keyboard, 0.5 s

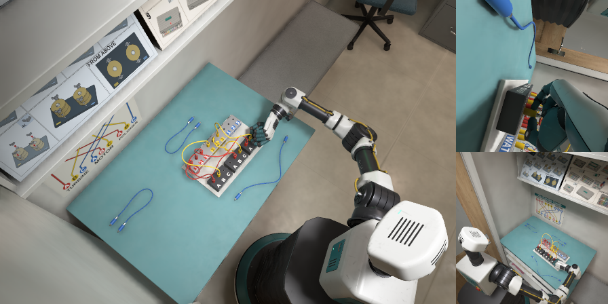R 150 1217 610, -89 44 -13, 11 -7 -99, 5, tips 15 34 105, 18 62 110, 7 45 63, -10 43 56, -22 42 51. Base. Camera 1272, 5 91 41, 100 -5 0

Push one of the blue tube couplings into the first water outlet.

> d60 r29 w44 k2 e2 l2 z8 thumb 2 -2 1 index 0 2 -1 middle -1 -1 9 ring 0 -2 7 little 0 -1 5
